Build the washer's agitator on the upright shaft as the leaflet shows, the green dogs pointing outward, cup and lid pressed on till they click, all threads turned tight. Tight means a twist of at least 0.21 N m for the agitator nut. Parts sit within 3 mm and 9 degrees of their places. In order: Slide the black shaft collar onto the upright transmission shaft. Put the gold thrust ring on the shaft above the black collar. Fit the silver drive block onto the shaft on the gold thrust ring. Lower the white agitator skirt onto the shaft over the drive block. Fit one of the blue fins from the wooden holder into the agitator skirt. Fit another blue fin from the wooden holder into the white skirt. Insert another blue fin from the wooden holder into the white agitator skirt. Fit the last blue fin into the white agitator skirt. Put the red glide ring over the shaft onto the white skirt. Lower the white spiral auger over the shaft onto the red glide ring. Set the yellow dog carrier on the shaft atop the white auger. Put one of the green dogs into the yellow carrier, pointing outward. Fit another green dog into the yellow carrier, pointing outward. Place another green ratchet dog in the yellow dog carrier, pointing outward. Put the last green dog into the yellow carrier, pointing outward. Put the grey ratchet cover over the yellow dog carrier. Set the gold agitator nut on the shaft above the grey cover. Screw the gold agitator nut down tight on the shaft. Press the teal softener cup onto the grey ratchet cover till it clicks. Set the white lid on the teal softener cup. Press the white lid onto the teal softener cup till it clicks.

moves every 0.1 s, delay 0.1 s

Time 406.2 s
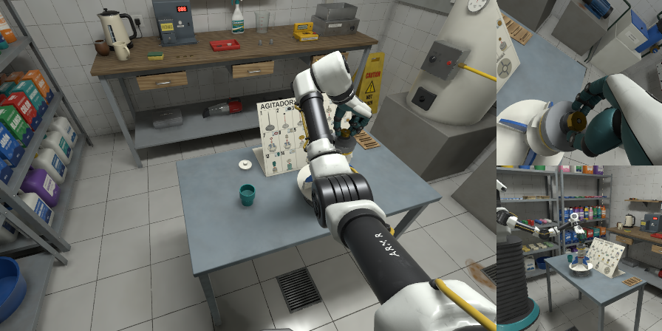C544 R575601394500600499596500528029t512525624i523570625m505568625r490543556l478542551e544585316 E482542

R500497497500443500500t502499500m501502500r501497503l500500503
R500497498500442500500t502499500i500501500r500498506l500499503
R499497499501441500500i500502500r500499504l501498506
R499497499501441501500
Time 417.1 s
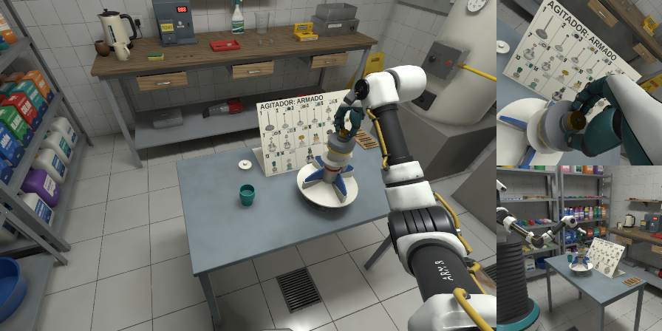C543 R575602394502600499468501595032t515523625i524570625m506570625r490541563l478540558e579591302 E482542

R500497499500454501500r500500502
R499497500501460501500l500499501
R499497499500467501500r500499501
R498497498501479500500r500499501
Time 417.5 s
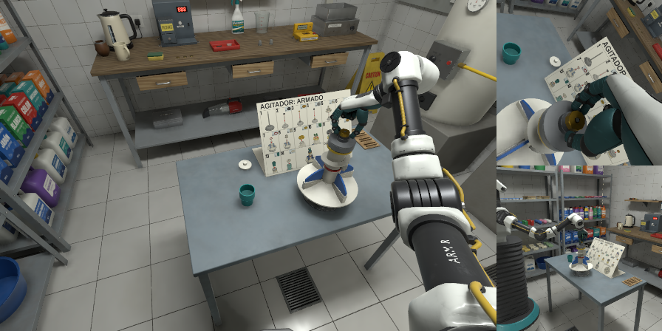C543 R575602394501600500419501558032t515523625i524570626m506571625r490541565l479540559e576579310 E482542

hold
hold
hold
R500498498499503500500t500504500i500495500m500496500
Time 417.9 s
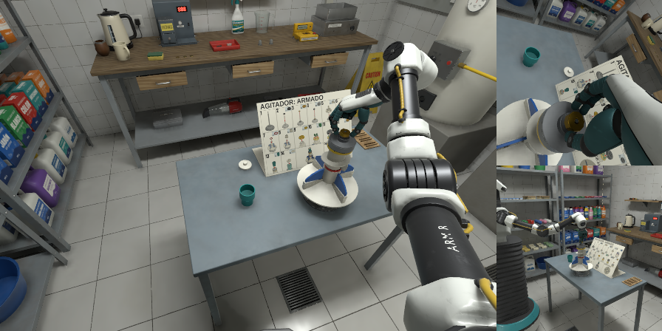C543 R575601394500600500409500542032t515523625i524570626m506571625r490540566l478539560e573573314 E482542

R500498498499508500500t500511500i500494500m500489500
R500498498500520500500t500506500i500493500
R499498498500532500500t500500499m500494500
R499499498500543500500t502510497i499495498m500497498r500500499l501500499
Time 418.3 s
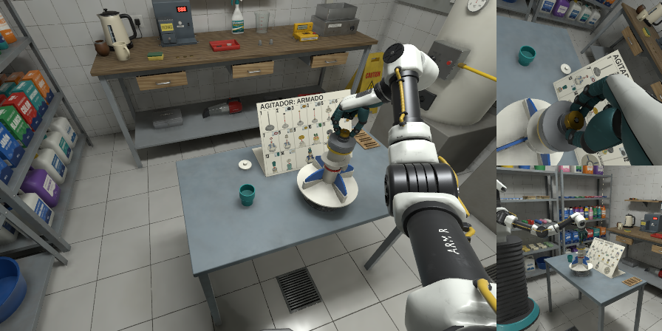C544 R575601394501600500414501552023t514526625i524565626m506564626r490540566l478539560e575576312 E482542

R499499498500549501500t503519495i498492497m499494496r500500497l501500497
R499499498501554500500t503526492i498490496m499490495
R499498498501556500500t503524493r500500497l501500497
R498498499500558500500i498489497r500500497l501501497
